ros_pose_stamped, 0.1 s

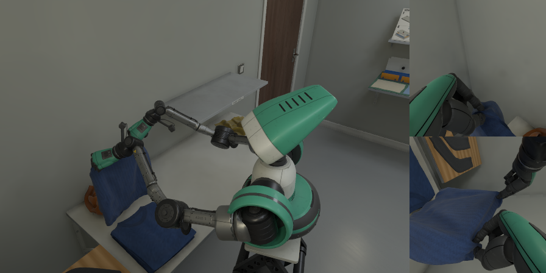R 660 -131 422, 54 -21 -81, 21 97 -11, 0, tips 9 43 122, 17 55 124, 6 45 63, -10 43 56, -22 42 51. L 728 59 424, 55 -20 -81, -63 -74 -24, 0, tips 11 -35 124, 17 -50 125, 7 -45 63, -10 -43 56, -22 -41 51. Base. Camera -47 826 1170, 30 -79 -53, -94 -34 -2
right_pose: {position: {x: 0.6604, y: -0.1313, z: 0.4225}, orientation: {x: 0.086, y: 0.948, z: -0.083, w: 0.294}}
right_gripper: {position: 0.0000}
right_thumb: {thumb_x: 0.0087, thumb_y: 0.0427, thumb_z: 0.1216}
right_index: {index_x: 0.0174, index_y: 0.0549, index_z: 0.1242}
right_middle: {middle_x: 0.0063, middle_y: 0.0448, middle_z: 0.0626}
right_ring: {ring_x: -0.0100, ring_y: 0.0433, ring_z: 0.0555}
right_little: {little_x: -0.0219, little_y: 0.0418, little_z: 0.0505}
left_pose: {position: {x: 0.7282, y: 0.0592, z: 0.4244}, orientation: {x: -0.882, y: 0.358, z: -0.307, w: 0.009}}
left_gripper: {position: 0.0000}
left_thumb: {thumb_x: 0.0113, thumb_y: -0.0352, thumb_z: 0.1243}
left_index: {index_x: 0.0168, index_y: -0.0504, index_z: 0.1252}
left_middle: {middle_x: 0.0066, middle_y: -0.0449, middle_z: 0.0629}
left_ring: {ring_x: -0.0100, ring_y: -0.0432, ring_z: 0.0558}
left_little: {little_x: -0.0218, little_y: -0.0414, little_z: 0.0511}
base: {forward: 0.0000, left: 0.0000, turn_left: 0.000}

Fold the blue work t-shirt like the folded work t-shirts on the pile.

right_pose: {position: {x: 0.6601, y: -0.1315, z: 0.4228}, orientation: {x: 0.086, y: 0.948, z: -0.083, w: 0.294}}
right_thumb: {thumb_x: 0.0174, thumb_y: 0.0617, thumb_z: 0.1136}
right_index: {index_x: 0.0206, index_y: 0.0350, index_z: 0.1148}
right_middle: {middle_x: 0.0062, middle_y: 0.0441, middle_z: 0.0632}
right_ring: {ring_x: -0.0104, ring_y: 0.0429, ring_z: 0.0555}
right_little: {little_x: -0.0214, little_y: 0.0413, little_z: 0.0512}
left_pose: {position: {x: 0.7281, y: 0.0595, z: 0.4247}, orientation: {x: -0.882, y: 0.358, z: -0.307, w: 0.010}}
left_thumb: {thumb_x: 0.0175, thumb_y: -0.0624, thumb_z: 0.1135}
left_index: {index_x: 0.0223, index_y: -0.0252, index_z: 0.1122}
left_middle: {middle_x: 0.0066, middle_y: -0.0449, middle_z: 0.0628}
left_ring: {ring_x: -0.0102, ring_y: -0.0435, ring_z: 0.0556}
left_little: {little_x: -0.0211, little_y: -0.0406, little_z: 0.0518}
base: {forward: 0.0000, left: -0.0001, turn_left: 0.000}
